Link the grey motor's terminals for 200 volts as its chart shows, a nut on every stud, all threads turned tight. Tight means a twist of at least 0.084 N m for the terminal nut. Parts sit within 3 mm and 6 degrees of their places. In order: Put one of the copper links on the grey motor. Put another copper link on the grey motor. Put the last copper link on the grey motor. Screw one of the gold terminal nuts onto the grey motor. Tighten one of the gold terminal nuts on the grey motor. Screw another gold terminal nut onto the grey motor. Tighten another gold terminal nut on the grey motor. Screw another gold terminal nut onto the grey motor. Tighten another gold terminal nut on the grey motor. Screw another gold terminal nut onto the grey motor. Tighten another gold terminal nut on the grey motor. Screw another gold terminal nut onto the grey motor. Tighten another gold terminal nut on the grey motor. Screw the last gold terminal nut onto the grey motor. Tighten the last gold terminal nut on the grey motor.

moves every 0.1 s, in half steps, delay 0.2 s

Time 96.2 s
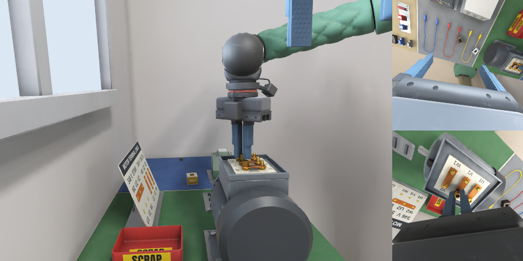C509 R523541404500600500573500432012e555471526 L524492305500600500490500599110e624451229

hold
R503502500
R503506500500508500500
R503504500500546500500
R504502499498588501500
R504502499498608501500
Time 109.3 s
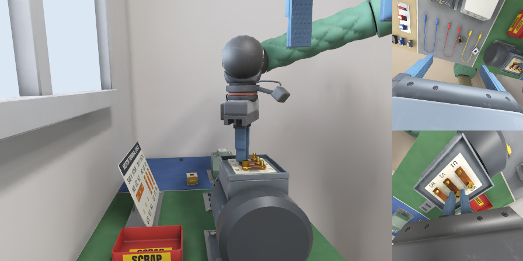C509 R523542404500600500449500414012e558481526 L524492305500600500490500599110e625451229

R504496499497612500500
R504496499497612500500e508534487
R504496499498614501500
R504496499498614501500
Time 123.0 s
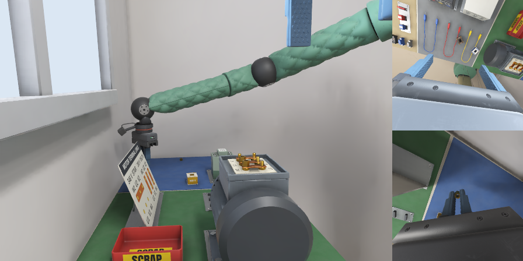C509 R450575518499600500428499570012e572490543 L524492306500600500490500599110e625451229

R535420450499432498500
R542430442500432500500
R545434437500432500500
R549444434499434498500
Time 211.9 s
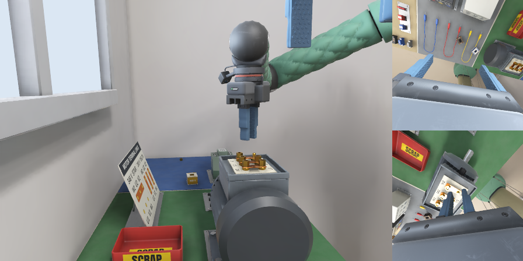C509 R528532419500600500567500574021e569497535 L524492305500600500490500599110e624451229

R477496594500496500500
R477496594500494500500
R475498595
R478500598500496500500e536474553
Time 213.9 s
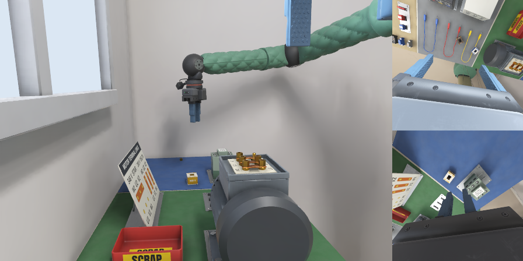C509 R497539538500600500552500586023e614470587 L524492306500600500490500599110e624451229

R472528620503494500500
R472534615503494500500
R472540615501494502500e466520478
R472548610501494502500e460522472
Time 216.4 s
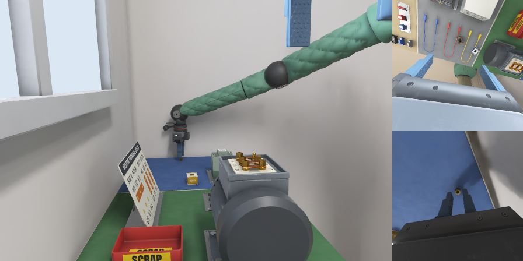C509 R479593606500600500525500597023e591493563 L524492306500600500490500599110e624451229

hold
hold
hold
hold
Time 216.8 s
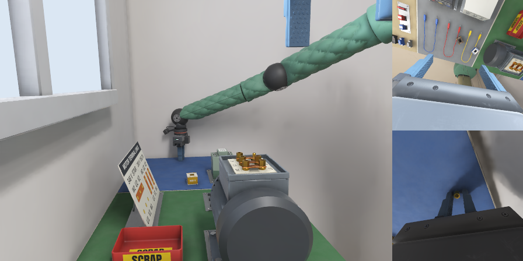C509 R479596606500600500525500597023e589495561 L524492306500600500490500599110e624451229

hold
hold
hold
hold
R504460495e485482496
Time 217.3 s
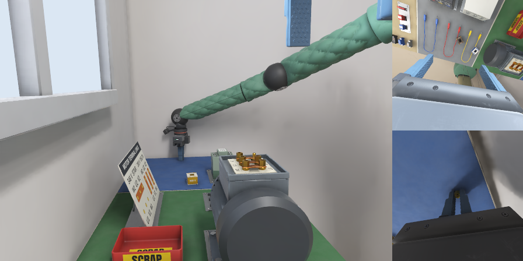C509 R479596606500600500525500597012e589495561 L524492306500600500490500599110e625451229

R504424492500496500500e505464524
R508396484500472500500
R514390468500446500500
R516392454500436500500
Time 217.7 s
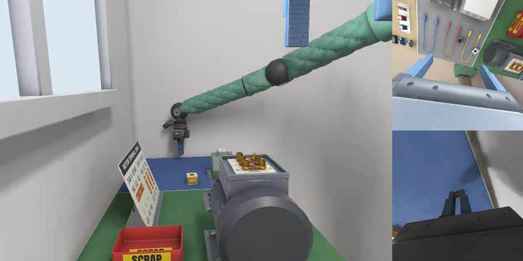C509 R479587605500600500522500598012e593490566 L524492306500600500490500599110e624451229

R517408443500436500500
R517422433500438500500
R520430426497438500500
R522436419497438500500e509472516
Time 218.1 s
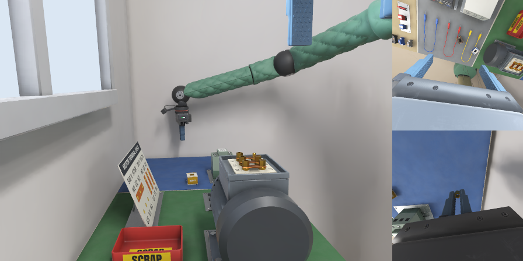C509 R482566595500600501476499597012e604480579 L524492306500600500490500599110e625451229

R524442415499438498500e508474511
R526446411500438500500
R527452408500438500500
R527458408499438498500
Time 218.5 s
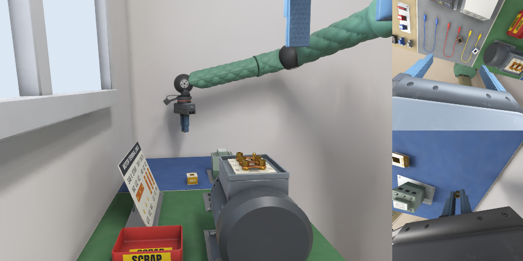C509 R487554578500600500435500576012e611472585 L524492306500600500490500599110e624451229

R529462404499436498500
R532462395500432500500
R534462384500424500500
R535464375499420498500
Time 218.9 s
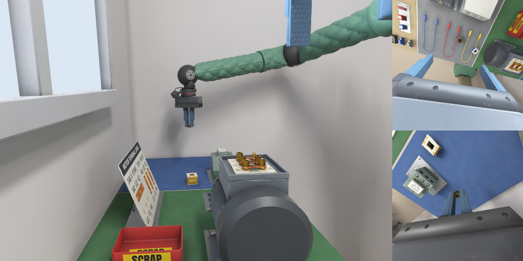C509 R492546558500600500408500538012e614469588 L524492306500600500490500599110e624451229

R537468371499420498500e470506482
R537472371500420500500e466504480
R535474372500420500500
R537476368499418498500
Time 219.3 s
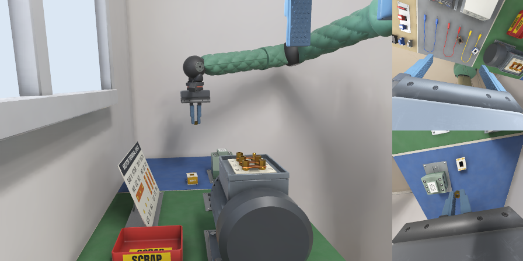C509 R499539531500600501402500480012e613469587 L524492306500600500490500599110e624451229

R536478367499418498500
R538482370500418500500
R538484370498418501500e441516457
R537486371499420498500
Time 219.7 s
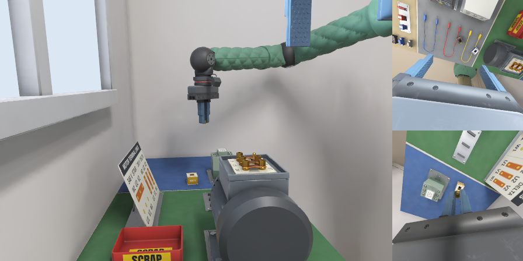C509 R507535503500600501432500427012e607470583 L524492306500600500490500599110e624451229

R537486368499418498500
R538490370500420500500
R537490371500420500500
R538492370500420500500
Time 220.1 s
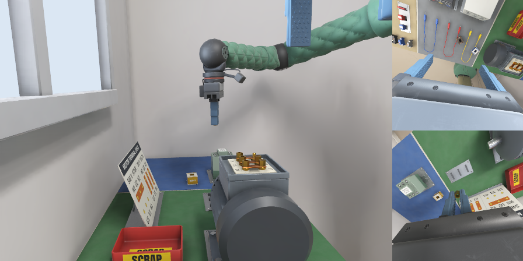C509 R514533475500600500486500401012e596474575 L524492306500600500490500599110e624451229

R540494369499420498500
R538496373497430500500e428514419
R538500373498438501500e428514412
R535506382500454500500e436524410
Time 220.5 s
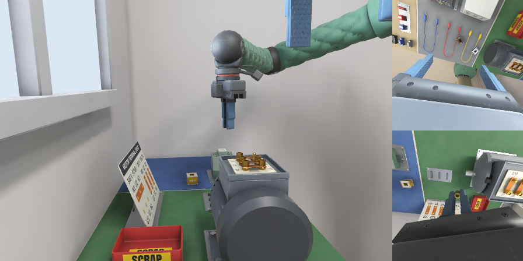C509 R522532446500600500544500410012e582478561 L524492306500600500490500599110e624451229

R532512392500466500500
R526516414500478500500
R520518436498490501500
R515516457
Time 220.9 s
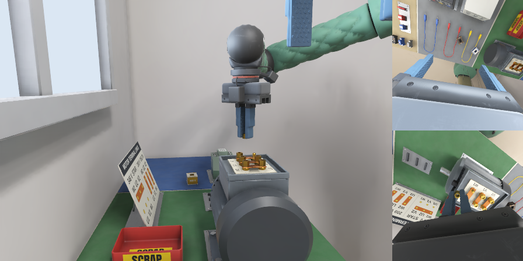C509 R529534421500600501571501429012e568482543 L524492305500600500490500599110e624451229

R511514475
R507508490
hold
R501498502
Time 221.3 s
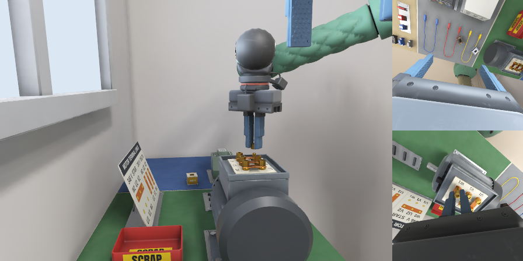C509 R531538412499600500572500431012e564486535 L524492305500600500490500599110e624451229

hold
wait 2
R501502504
R502508506
R502512506
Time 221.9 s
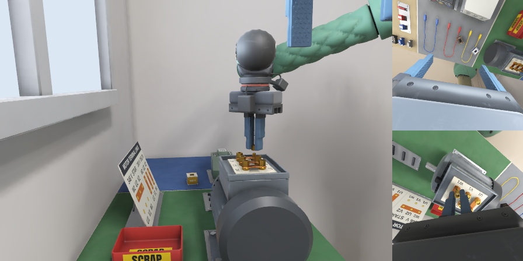C509 R531538412499600500572500431012e564486534 L524492305500600500490500599110e624451229

R502512503
hold
hold
hold
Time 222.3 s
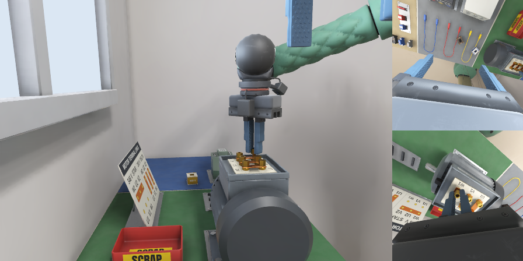C509 R531541413500600500572500431012e565487535 L524492305500600500490500599110e624451229

R502502503
R502506503500506500500
R501504502499546498500
R501502502500588500500
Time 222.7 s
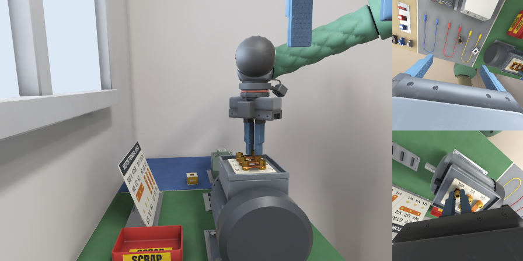C509 R531542413499600500572500430012e565487535 L524492305500600500490500599110e624451229

R501502502500608500500
R501502502500610500500
R501502502500614500500
R501502502498614501500
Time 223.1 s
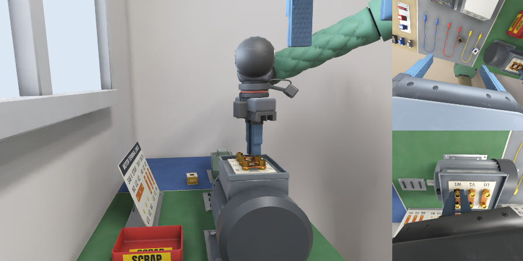C509 R531542413500600500518500402012e567492534 L524492305500600500490500599110e624451229

R501502502498614501500
R501502502498618501500
R501502502500620500500
R501502502500618500500
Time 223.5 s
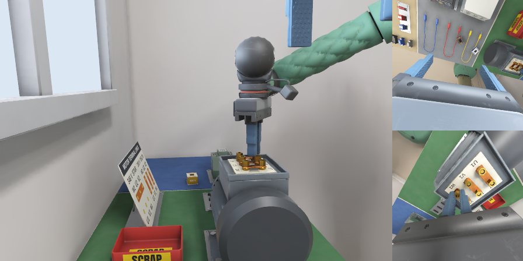C509 R531542413500600500438500421012e570500532 L524492305500600500490500599110e624451229

R501502502498616501500
R501502502498618501500e517544480
R501502502498618501500
R500500500498616501500
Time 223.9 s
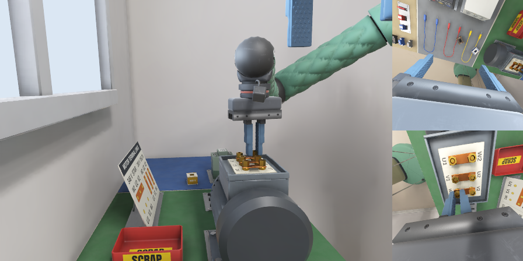C509 R531542413500600500400500497012e574510529 L524492305500600500490500599110e624451229

R500500500498618501500
R500500500498618501500
R500500500498618501500
R500500500498618501500
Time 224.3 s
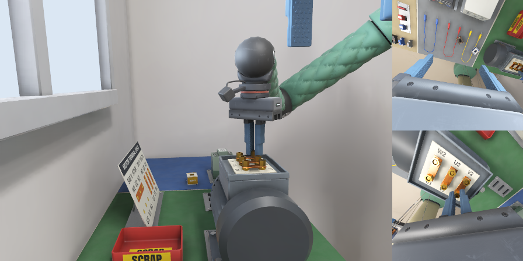C509 R532542413500600500433500574012e579520525 L524492305500600500490500599110e624451229

R500500500498618501500
R500500500498616501500e523542463
R500500500498614501500e507516480
R500500503498614501500e498502491
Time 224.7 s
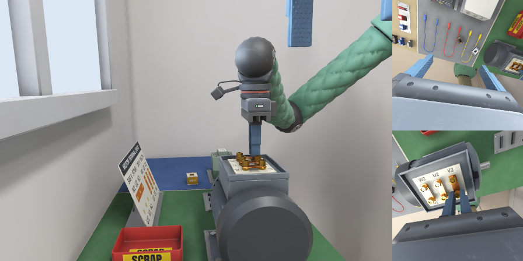C509 R532542413500600500513500599012e586533517 L524492305500600500490500599110e624451229

R500500503498614501500e495500494
R500500503500614500500e495500494
R500500503500590500510e495498494
R500500503501550502508
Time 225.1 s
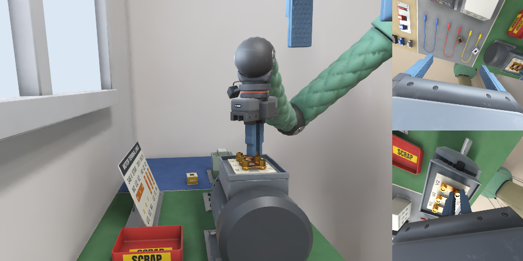C509 R532542413500600500582500557012e587535515 L524492305500600500490500599110e624451229

hold
hold
R504496502498478501500
R504496502498432501500
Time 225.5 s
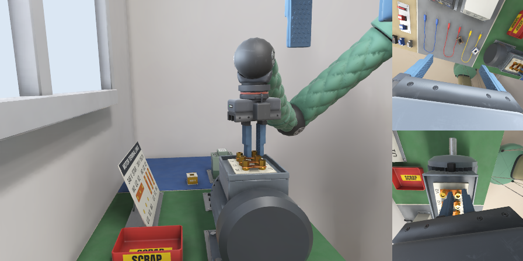C509 R531542413500600501596500528020e587535515 L524492305500600500490500599110e624451229

R502496503500398500500e462442533
R501496504500386500500
R502496503500384500500
R502498503500384500500
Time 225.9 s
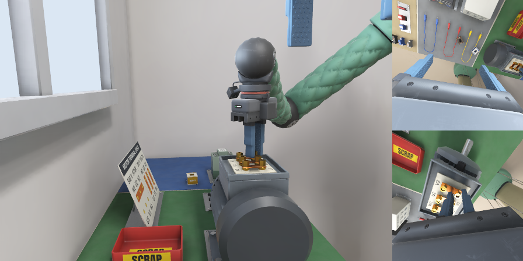C509 R531542413500600500568500574020e584529520 L524492305500600500490500599110e624451229

R501496502499384498500
R501496502499382498500
R501496502500382500500
R502498503500382500500e469448512
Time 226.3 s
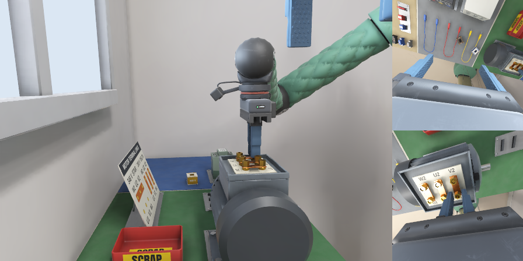C509 R531542413500600500487500599020e577517527 L524492305500600500490500599110e624451229

R502498503500386500500
R502496503500386500500
R503496500500386500500
R501496502500388500500
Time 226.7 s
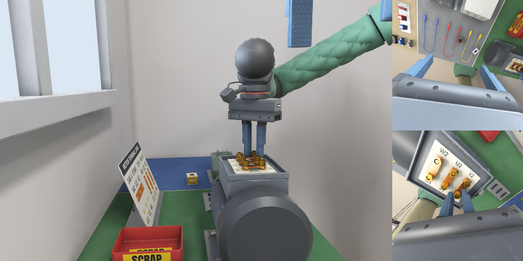C509 R531542413500600500415500553020e572506531 L524492305500600500490500599110e624451229

R501498502500388500500
R501498502500390500500
R501496502500388500500
R502496503500388500500
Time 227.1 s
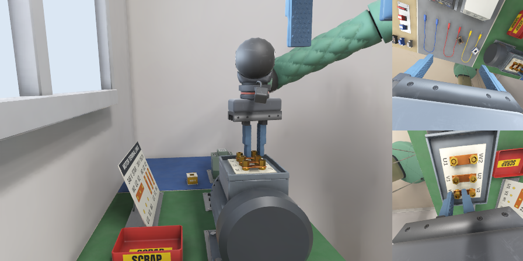C509 R531542413500600500404500473020e569498533 L524492305500600500490500599110e624451229

R502496503500390500500e483464497
R501496502500388500500
R503498500500390500500
R504498502500390500500
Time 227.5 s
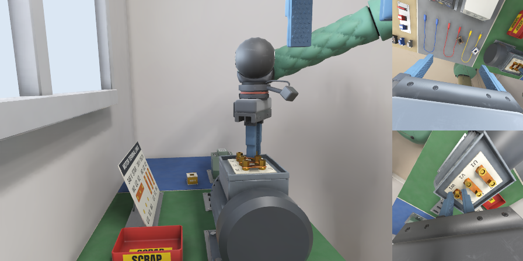C509 R531542413500600500456500410020e566490534 L524492305500600500490500599110e624451229

R502496503500388500500
R501496502500390500500
R501498502499392498480
R502498503500426500500
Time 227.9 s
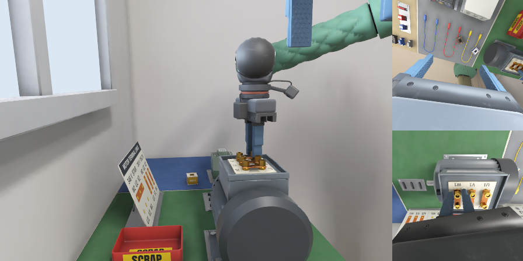C509 R531542413500600500536500407020e563483535 L524492305500600500490500599110e624451229

R502498503500468500500
hold
hold
hold
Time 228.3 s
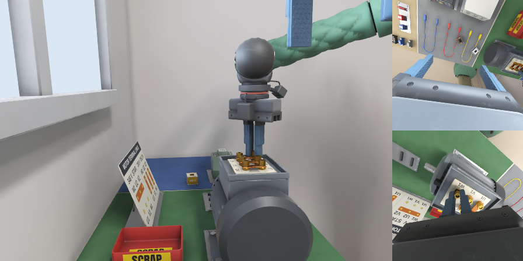C509 R531542413500600500573500431012e562479535 L524492305500600500490500599110e624451229

R502496503500546500500e498510491
R502496503500592500500
R502496503500608500500
R502496503500612500500
R502496503500610500500
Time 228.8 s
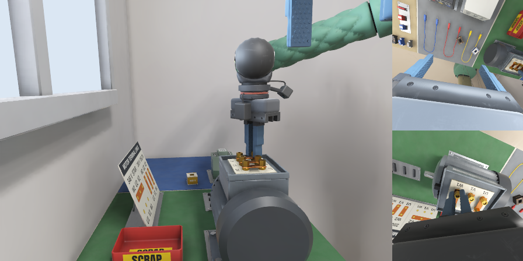C509 R531542413500600500546500411012e563481535 L524492305500600500490500599110e624451229

R503496500500612500500
R503496500500612500500e506530488
R503496500500612500500
R503496500500610500500
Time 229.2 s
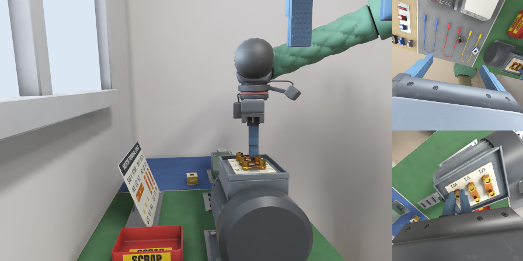C509 R531542413500600500466500406012e565488535 L524492305500600500490500599110e624451229

R503496500500610500500
R503496500500610500500
R502496499500610500500
R500496500498612501500
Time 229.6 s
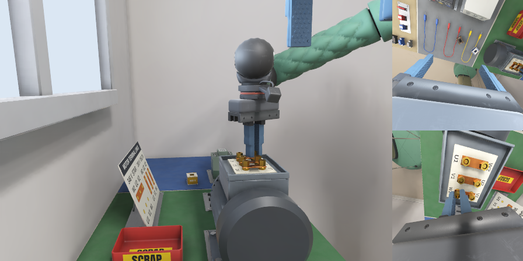C509 R531542413500600500407500463012e568495534 L524492305500600500490500599110e624451229

R500496500498616501500e510538480
R500496500500618500500
R500496500500618500500
R500496500498614501500
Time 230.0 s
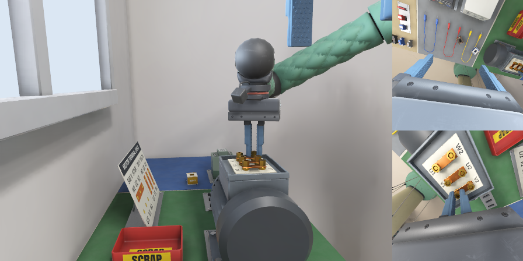C509 R532542413500600500410500543012e571504532 L524492305500600500490500599110e624451229

R500496500500616503500
R498496501500618503500
R498496501498616501500e520548470
R498494501498618501500
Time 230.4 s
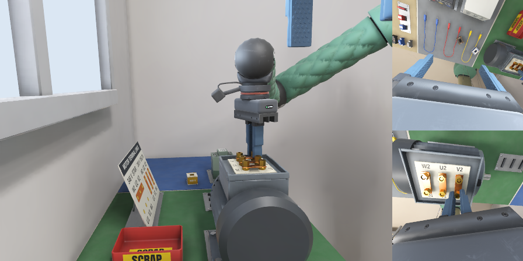C509 R532543413501600501476500597012e576514528 L524492305500600500490500599110e624451229

R498494501500616503500
R498494501500620503500
R498494501498620501500e527554455
R500494503498594501510
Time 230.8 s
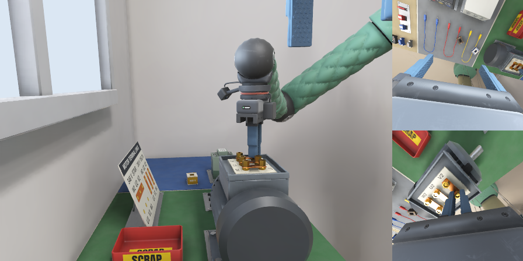C509 R532543413501600500558499582012e582525522 L524492305500600500490500599110e624451229

R500494503500550500508
R500494503500512500500
hold
R503498500498478501500
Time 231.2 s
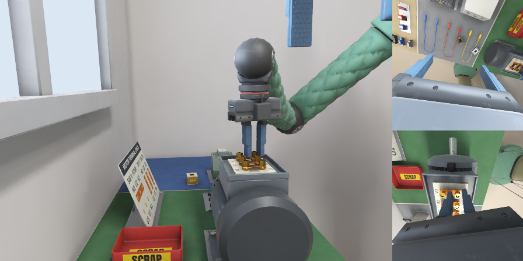C509 R531542413501600500596499529022e587534516 L524492305500600500490500599110e624451229

R503498500498432501500
R502498503501398502500
R502498503500384500500
R501496502500384500500e463440527
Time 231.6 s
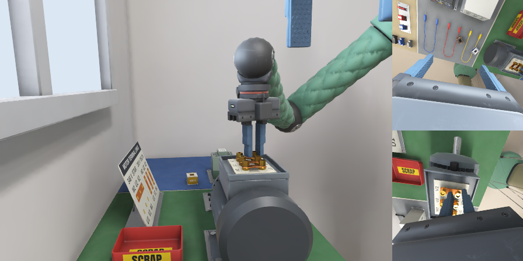C509 R531542413500600500587500549020e585531518 L524492305500600500490500599110e624451229

R502496503500386500500
R502496503500382500500
R504498502499382498500
R501496502499384498500
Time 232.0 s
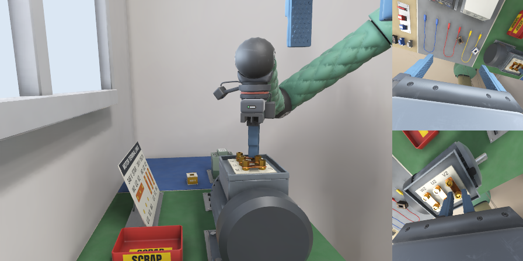C509 R531542413499600500520500598020e578518526 L524492305500600500490500599110e624451229

R501496502500384500500
R501498502500384500500
R502498503500382500500e475452511
R502496503500384500500
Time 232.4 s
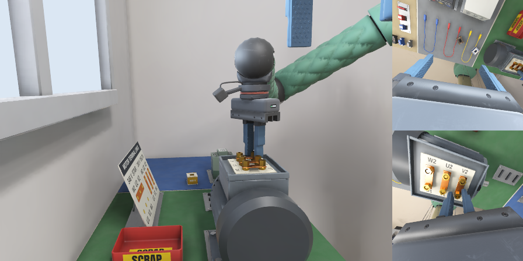C509 R531542413500600500438500578020e573508530 L524492305500600500490500599110e624451229

R502496503500388500500
R504496502500390500500
R501496502500390500500
R501496502500388500500
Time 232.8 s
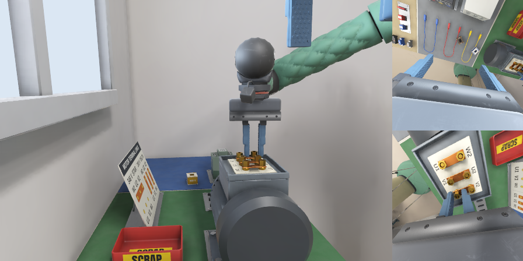C509 R531542413500600500400500502020e569498533 L524492305500600500490500599110e624451229

R501498502500388500500
R502498503500388500500
R502496503500390500500
R504496502500388500500
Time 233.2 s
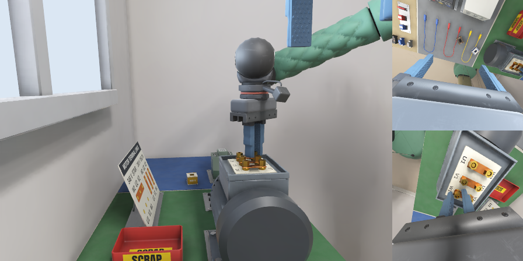C509 R531542413500600500431500428020e566491534 L524492305500600500490500599110e624451229

R503496500500390500500e484468495
R501498502500390500500
R501498502500388500500
R502496503500394500480
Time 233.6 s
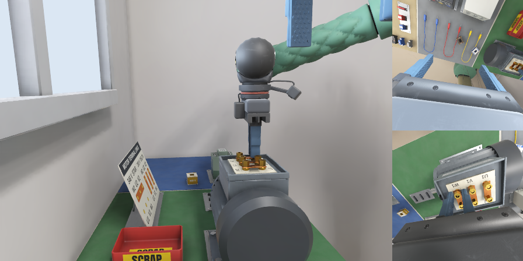C509 R531542413500600500506500400020e564484535 L524492305500600500490500599110e624451229

R502496503500426500500
R501496502499470498500
hold
R502498503500500500500
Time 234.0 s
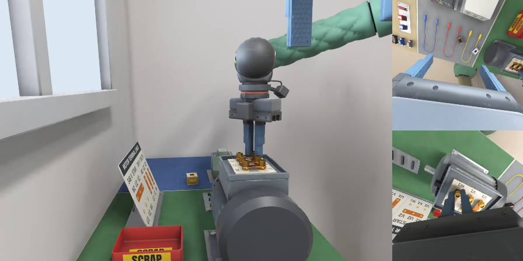C509 R531542413500600500571501429013e562479535 L524492305500600500490500599110e624451229

hold
hold
R502498503500546500500
R502498503500592500500
R502498503500612500500e506530491
